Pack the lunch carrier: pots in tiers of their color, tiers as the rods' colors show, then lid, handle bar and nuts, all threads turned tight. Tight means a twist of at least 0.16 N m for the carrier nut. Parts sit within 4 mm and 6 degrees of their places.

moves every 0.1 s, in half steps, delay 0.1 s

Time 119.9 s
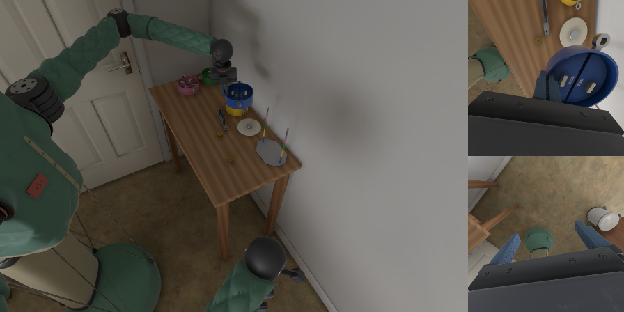C551 R515707300500600500505500400110e431668206 L495710504505600500600495501003e376654558

L591494426501464498500e623490447
L594492425500464496500e619496442
L592494429500466496500e612498438
L590496436501466498500e614502430
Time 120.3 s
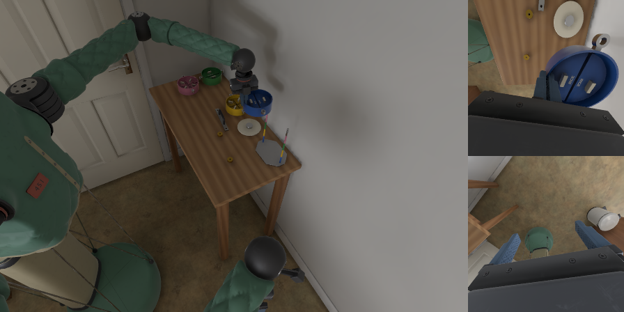C551 R515706300500600500505500400110e431668206 L516710488505600501596495529003e400652547

L583494444501474498500e602504432
L567498456500484496500e580506442
L541502473500492496500e555506458
L522500485
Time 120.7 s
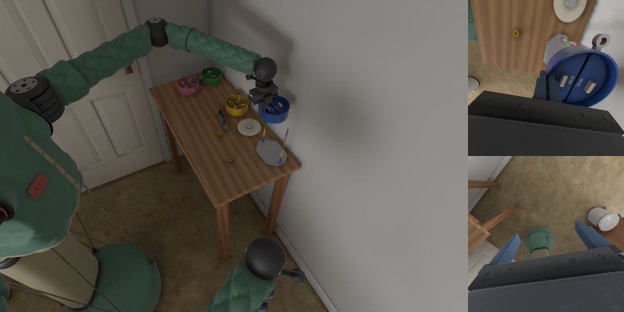C551 R515707300500600500505500400110e431667206 L534711476504600502588495547003e418652536

L507498495
hold
hold
hold
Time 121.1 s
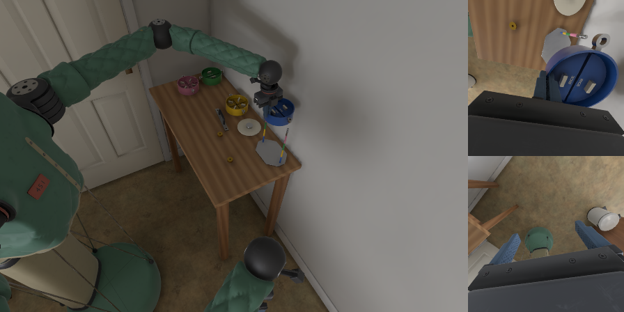C551 R515706300500600500505500400110e431668205 L537712473505600502588495548003e422652533

hold
hold
hold
L497494501
L496494502502500497500
